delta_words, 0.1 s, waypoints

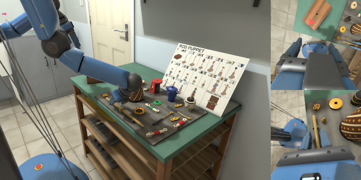R -104 473 805, -43 72 55, 79 0 61, 32. L -357 238 1058, 25 94 25, 70 0 -71, 94. Base. Camera 520, 0 45 89, 100 0 0

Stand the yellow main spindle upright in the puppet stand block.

R left 4 down 18 away 6 tipaway 0 L away 1 tipleft 1 B500500500
